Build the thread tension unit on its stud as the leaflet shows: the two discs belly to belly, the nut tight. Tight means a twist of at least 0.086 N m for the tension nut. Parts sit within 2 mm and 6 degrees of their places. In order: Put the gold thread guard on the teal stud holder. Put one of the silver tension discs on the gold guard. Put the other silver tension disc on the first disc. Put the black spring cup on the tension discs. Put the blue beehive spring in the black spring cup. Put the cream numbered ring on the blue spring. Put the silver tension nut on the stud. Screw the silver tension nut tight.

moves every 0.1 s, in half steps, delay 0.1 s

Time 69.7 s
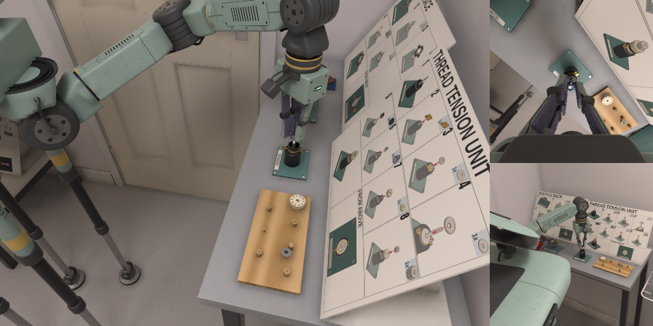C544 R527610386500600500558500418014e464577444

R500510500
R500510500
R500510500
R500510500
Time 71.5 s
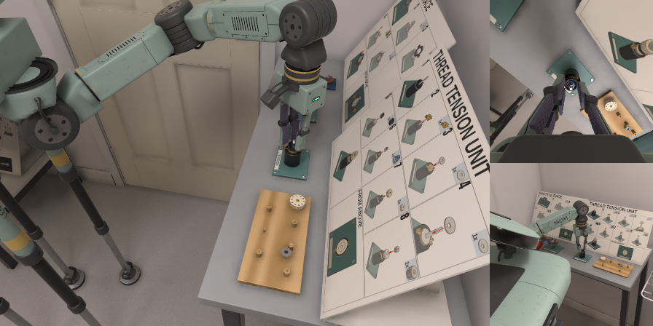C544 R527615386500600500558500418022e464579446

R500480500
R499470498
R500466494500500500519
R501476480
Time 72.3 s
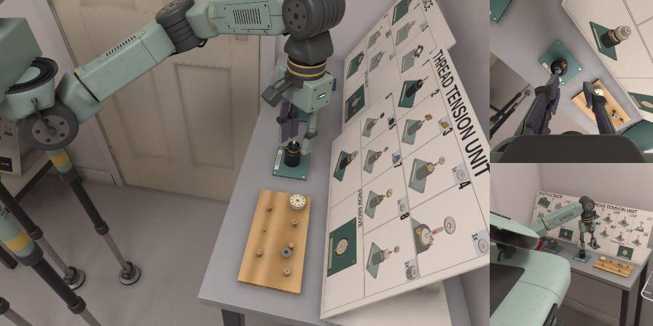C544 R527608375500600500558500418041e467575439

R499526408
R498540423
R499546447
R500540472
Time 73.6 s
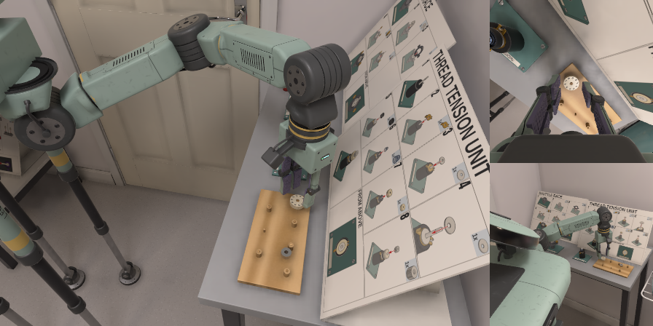C544 R527622355500600500558500418038e475580426

R499522498
R499514498
hold
hold
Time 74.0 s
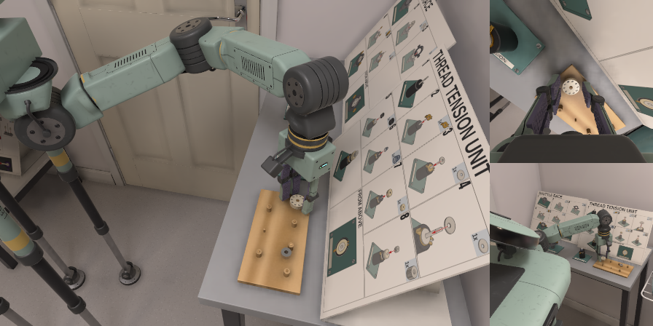C544 R527625354500600500558500418038e475582426

hold
R500500500500500500486
hold
hold
hold
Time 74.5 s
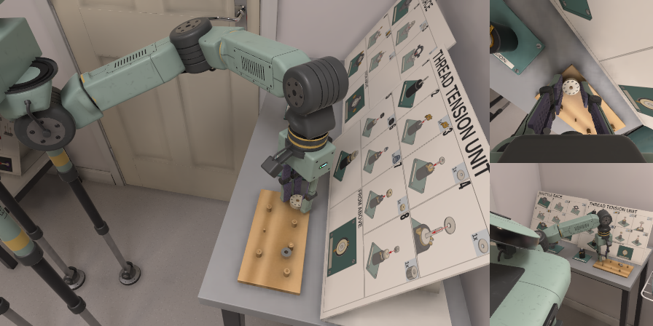C544 R527625354500600500558500418029e475582426

hold
hold
R500500500500500500495
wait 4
R500488500
R501474502
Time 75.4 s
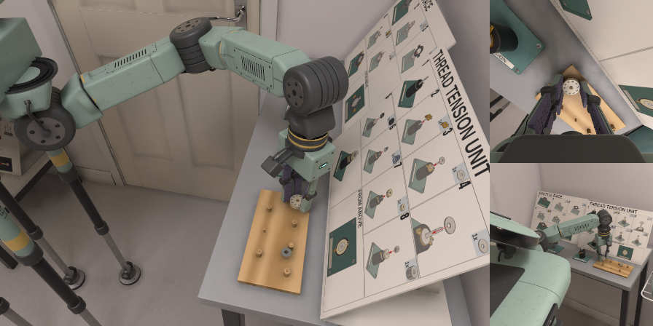C544 R527625354500600500558500418028e475582426

R500452504
R501438513
R501436536
R502446561
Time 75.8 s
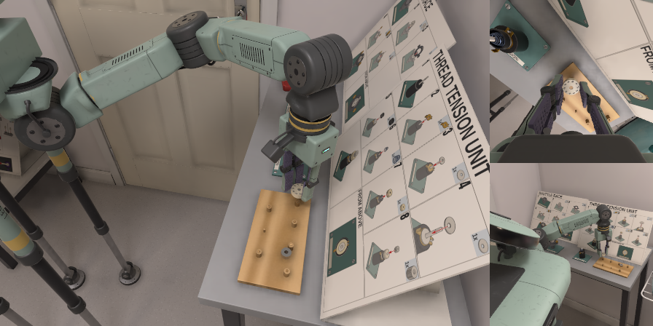C544 R527616356500600500558500418028e474577426

R502468589
R502486604
R502498600
R500504579
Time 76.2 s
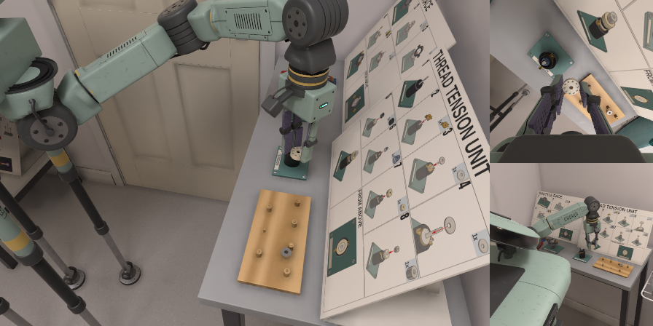C544 R527608374500600500558500418028e468574437

R500508551
R500512528
R502508510
hold
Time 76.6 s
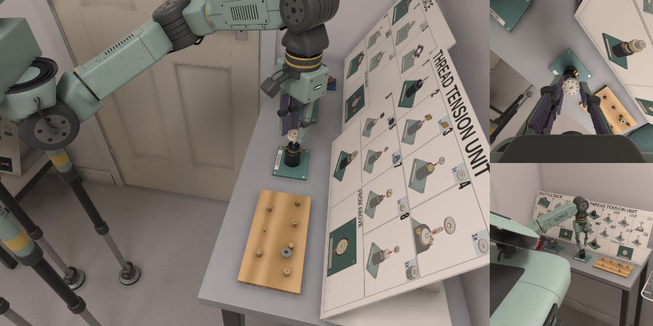C544 R527609386500600500558500418028e464576444

hold
hold
R499504498
R499508498
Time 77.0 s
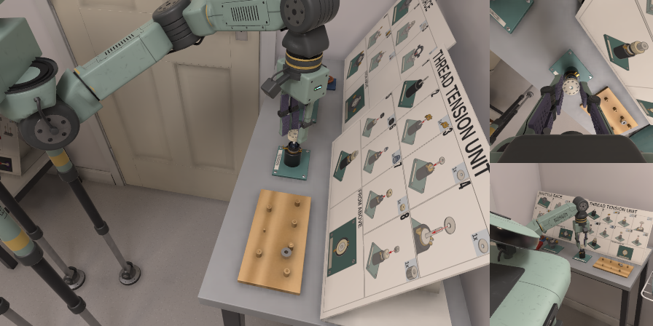C544 R527609386500600500558500418028e464576444

R500510500
R500508500
R500508500
R500510500
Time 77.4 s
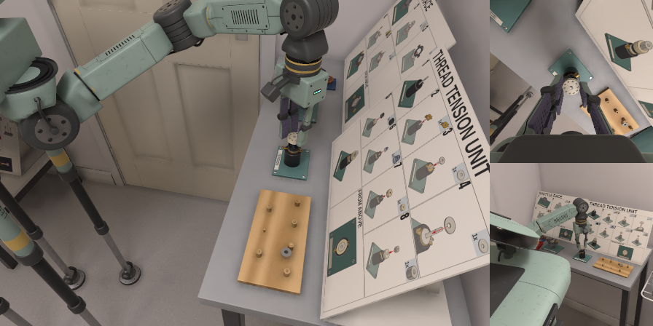C544 R527611386500600500558500418028e464577445

R500510500
R500510500
R500510500
R500510500
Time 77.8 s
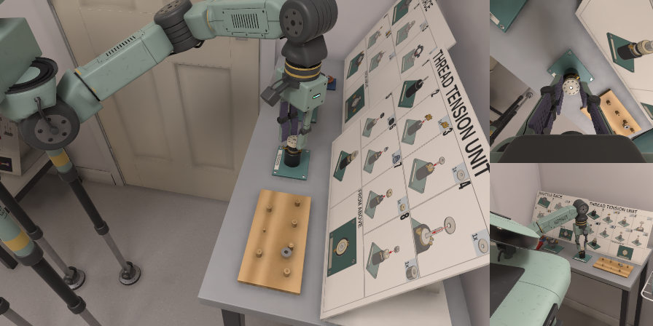C544 R527614386500600500558500418028e464578445

R500508500
hold
hold
hold
R500500500500500500510
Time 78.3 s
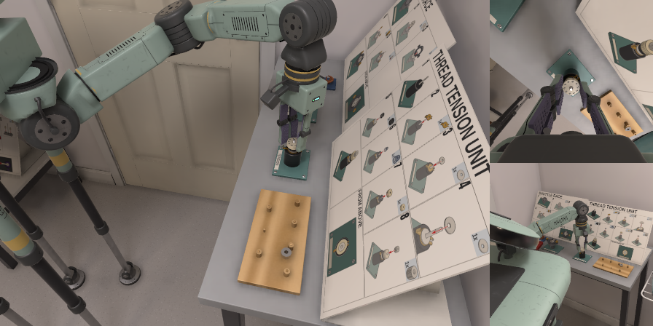C544 R527615386500600500558500418028e464579446

R500500500500500500507
hold
hold
hold
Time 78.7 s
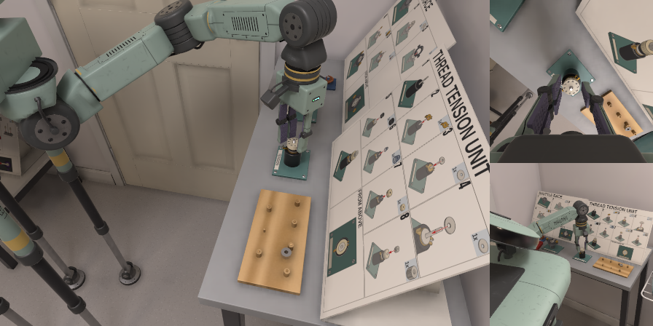C544 R527615386500600500558500418036e464579446

hold
R500490500
R500478500
R499468498
R500464494500500500493
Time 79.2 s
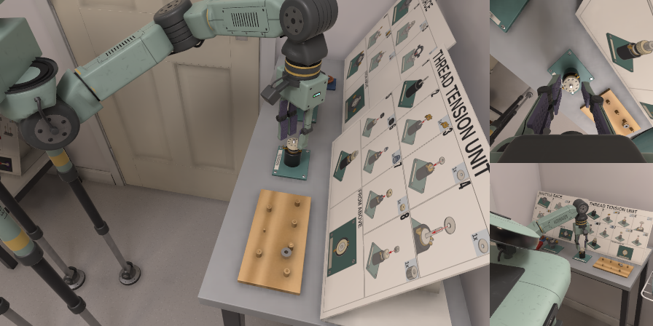C544 R527612386500600500558500418036e464578445

R496476478500496500500
R494492457500492500500
R491500431500486500500
R486502409500482500500
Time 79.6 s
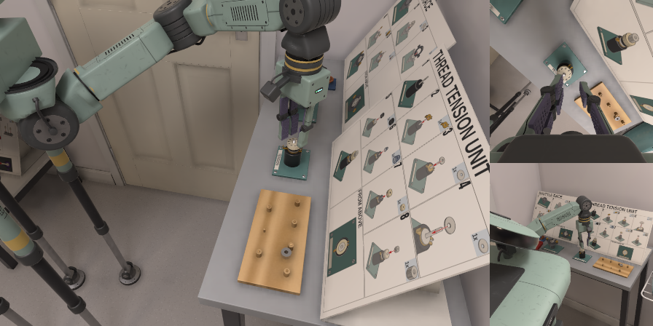C544 R526608379500600500561500421029e465575441

R484504391500480500500
R485504388500480500500
R483504384500480500500
R483504382499478498500
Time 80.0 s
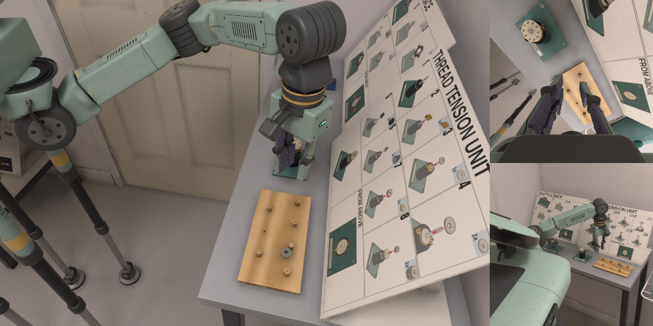C544 R522609353500600501574501433029e473572424

R484512391499480498500
R485522401498482501500
R489538421498484501500
R493548443497490499500
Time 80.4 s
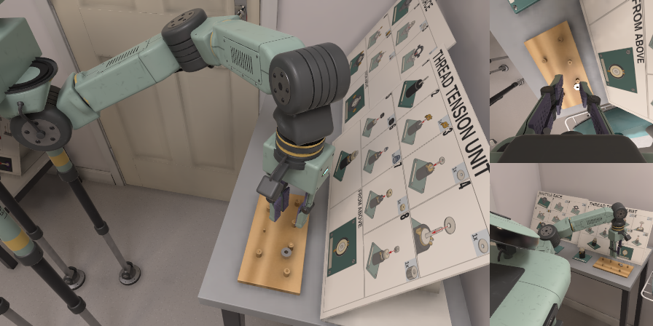C544 R519612333500600500582501443029e476572411

R495540470499494498500
R498526488
R499512498
hold
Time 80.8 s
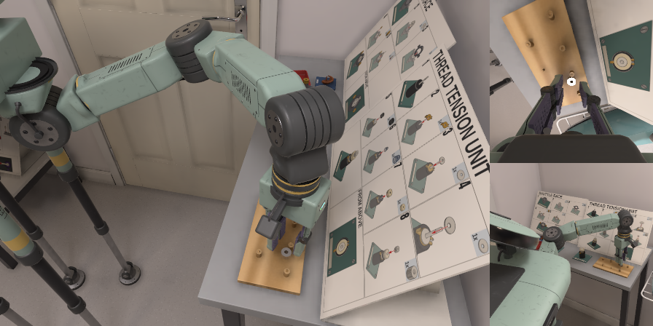C544 R518620327500600501584500446029e478575406

hold
R500504500498500501497
R502512499
R502522499500500500500
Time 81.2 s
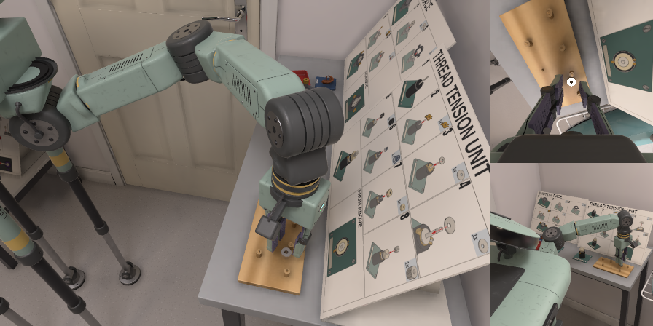C544 R519621327500600500584500446026e478576406

R500526500
R500522500
R500516500
hold
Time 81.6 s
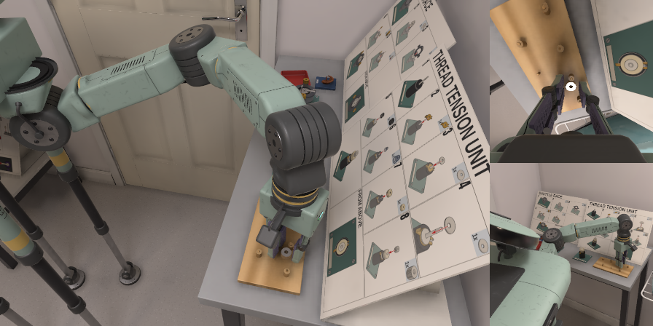C544 R519625327500600500584500446026e479578407

hold
R500500500
hold
R500500500500500500486
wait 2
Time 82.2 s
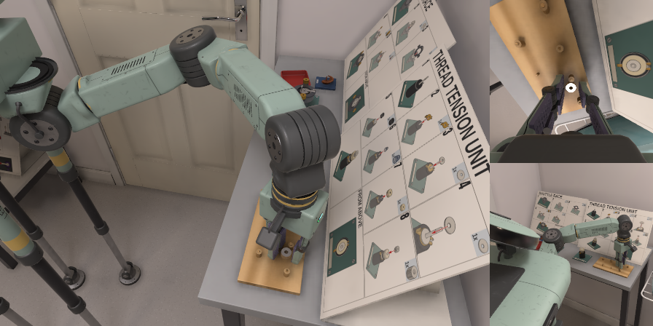C544 R519626327500600500584500446024e479578407

hold
hold
hold
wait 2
R500490500
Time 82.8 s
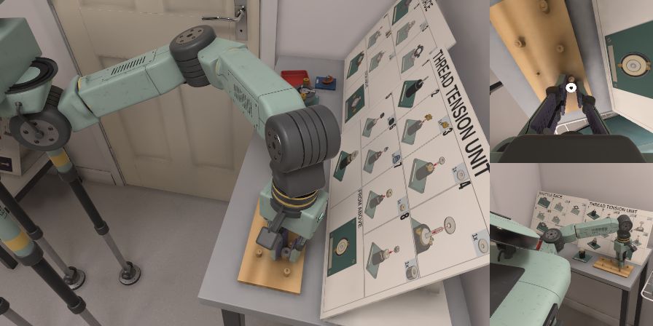C544 R519626327500600500584500446016e479578407

R500476500
R501452502
R500434506500496500500
R501430519500482500500
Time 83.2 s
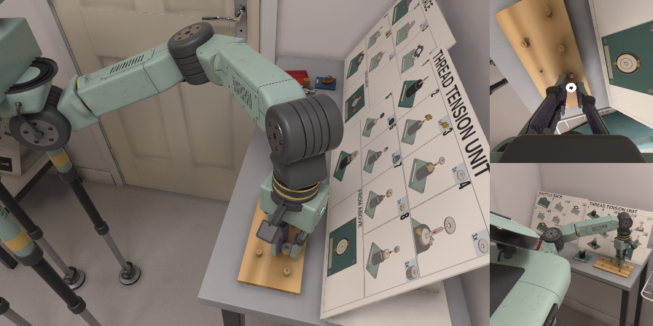C544 R519621327500600500584500446016e478576406

R504444533500468500500
R508462548500454500500
R509480563501440502500
R510494571501432502500
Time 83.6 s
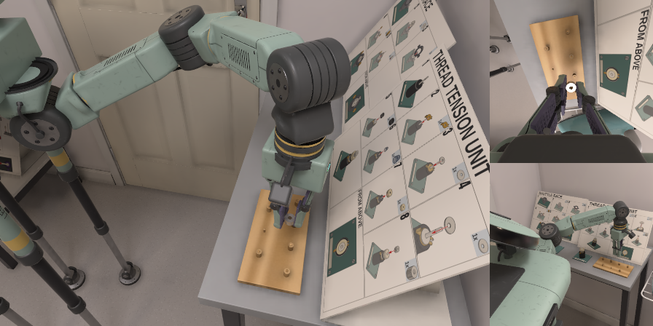C544 R520607336500600500596499472016e474568412

R512498575500428500500
R512500575500428500500
R512500575500428500500
R512500577501428502500e483504550
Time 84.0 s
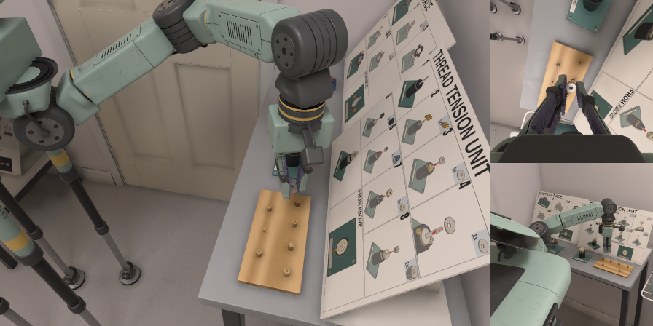C544 R522607350500600500598500519016e471566422

R511500577501428502500e484508547
R511500577500426500500e477498547
R511500573502428499500
R512500575503428501500
